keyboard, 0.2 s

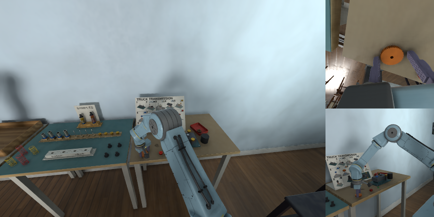R -145 671 525, 0 100 0, 68 1 73, 57. Camera 1489, 0 51 86, 100 0 0

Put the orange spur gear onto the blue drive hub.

> d1 f2 w1 x39
